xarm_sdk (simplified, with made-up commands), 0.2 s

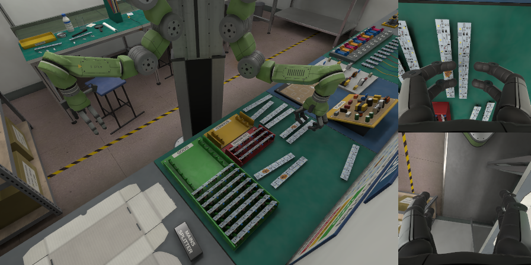R 277 -475 153, 0 0 -100, 67 74 0, 126, tips 18 -74 147, 18 74 147, -18 74 147, -18 -74 147. L 286 467 40, 0 0 -100, 82 57 0, 28, tips 18 22 130, 18 -22 131, -18 -22 131, -18 22 131. Base. Camera 914 -38 736, -67 1 -74, 7 100 -4
right.set_servo_cartesian([277.3, -474.9, 152.8, -179.9, 0.0, 137.8])
right.set_gripper_position(850)
right.move_thumb(18.4, -73.8, 146.7)
right.move_index(18.4, 73.6, 146.7)
right.move_middle(-18.4, 73.7, 146.7)
right.move_ring(-18.4, -73.7, 146.7)
left.set_servo_cartesian([285.6, 467.4, 39.8, 179.9, 0.1, 124.8])
left.set_gripper_position(189)
left.move_thumb(18.4, 22.2, 130.2)
left.move_index(18.4, -21.8, 130.8)
left.move_middle(-18.4, -21.8, 130.8)
left.move_ring(-18.4, 21.8, 130.7)
base.move(0.0, 0.0, 0.0)

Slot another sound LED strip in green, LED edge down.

right.set_servo_cartesian([277.3, -475.0, 152.8, -179.9, 0.0, 137.8])
left.set_servo_cartesian([285.7, 464.8, 31.4, 179.9, 0.1, 124.8])
left.move_thumb(18.4, 21.5, 130.2)
left.move_index(18.4, -21.6, 130.5)
left.move_middle(-18.4, -21.6, 130.5)
left.move_ring(-18.4, 21.1, 130.6)
base.move(-0.1, 0.0, 0.0)
